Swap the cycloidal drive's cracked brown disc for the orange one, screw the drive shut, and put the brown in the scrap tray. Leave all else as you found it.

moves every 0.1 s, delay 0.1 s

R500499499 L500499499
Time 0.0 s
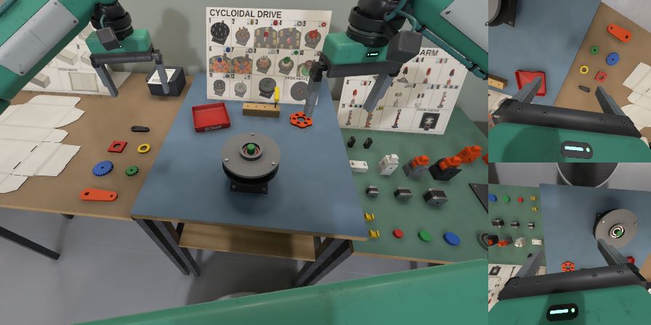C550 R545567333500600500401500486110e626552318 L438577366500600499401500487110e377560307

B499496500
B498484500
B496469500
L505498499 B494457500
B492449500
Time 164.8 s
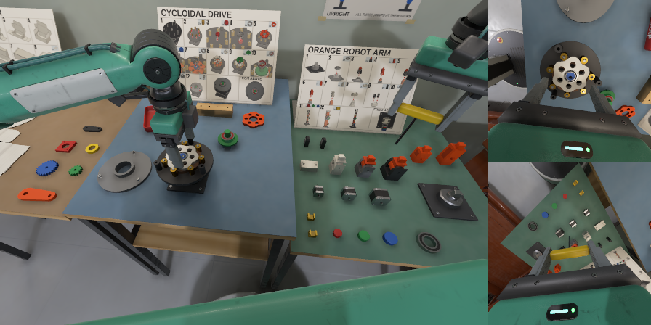C550 R581569330500600500417500556071e652544279 L465598338500600500511500599085e377553307

L500509499
L499512499
L499513499
L499510499
L499505499
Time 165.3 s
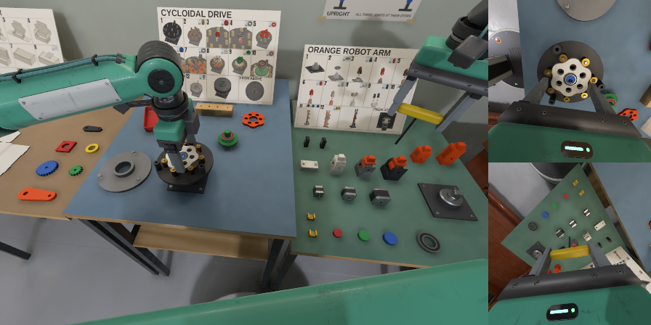C550 R581569330500600500417500556071e652544279 L465603338500600500511500599085e377556307

L499502499
hold
hold
L499499499500500500460
L499499499500500500460
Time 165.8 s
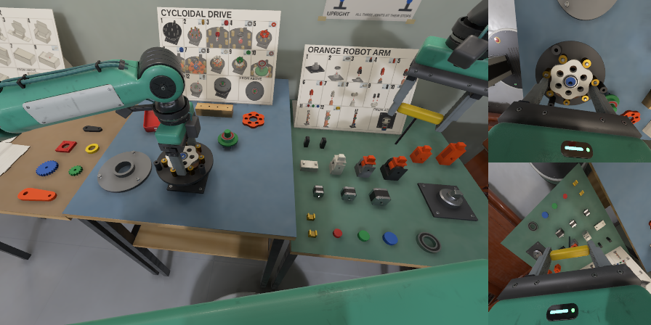C550 R581569330500600500417500556071e652544279 L465605338500600500511500599085e377557307

L499499499500500500460
L500500499500500500490
L500500499500500500490
L499500499500500500490
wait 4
L499498499
L499496499
L500494499
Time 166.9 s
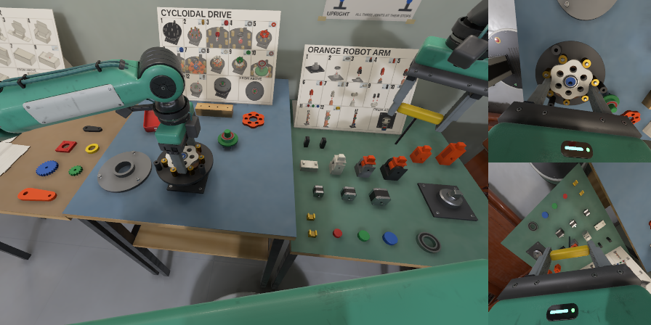C550 R581569330500600500417500556071e652544279 L465605338500600500511500599075e377557307

L500493499
L499492499
L499491499
L499491499
L500491499
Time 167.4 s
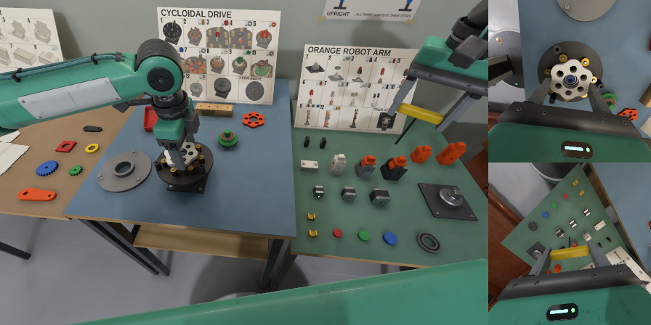C550 R581569330500600500417500556071e652544279 L465601338500600500511500599075e377555307

L500493499
L499495498
L499497498
L499498499
hold
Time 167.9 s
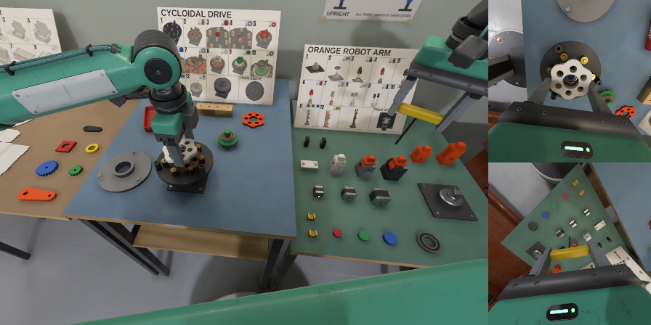C550 R581569330500600500417500556071e652544279 L465598338500600500511500599075e377554307

hold
L505499497
L513499494
L525499489
L535499485e527496517
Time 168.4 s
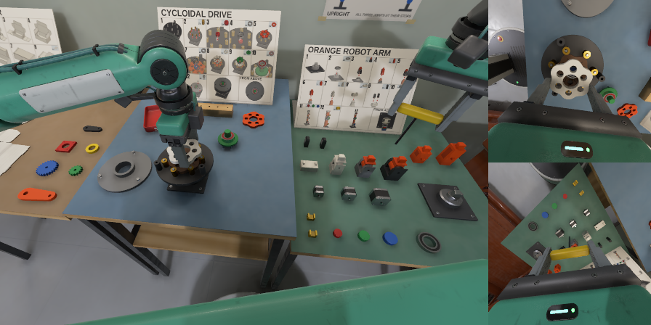C550 R581569330500600500417500556071e653544279 L470598337500600500511500599075e380554308

L542499483e532495519
L545500482e538497520
L544505482e537501518
L542512483
L535521485
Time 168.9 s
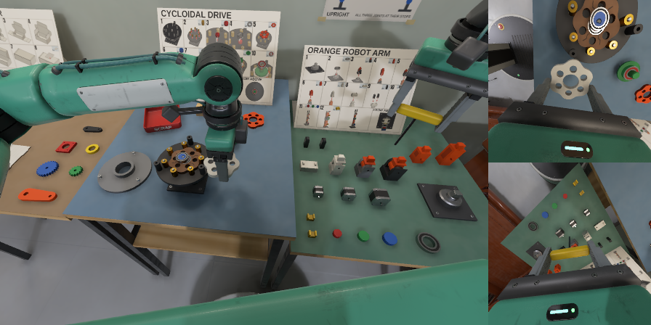C550 R581570329500600500417500556071e652544279 L495601327499600500511500599075e402553320

L527529488
L517532492
L509531495
L505528497
L502524498
